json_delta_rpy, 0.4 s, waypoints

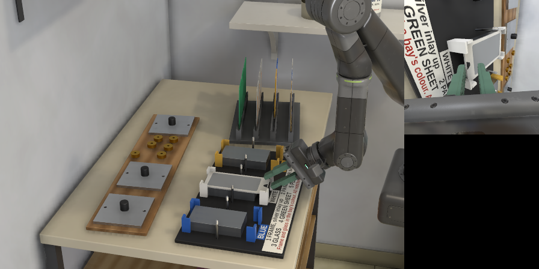R 430 142 58, 80 11 -59, 58 7 81, 20. Base. Camera 17 1526 948, 35 -81 -47, -92 -39 -2

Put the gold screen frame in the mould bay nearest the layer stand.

{"arm": {"position": {"x": -2.3, "y": -0.6, "z": 9.7}}}
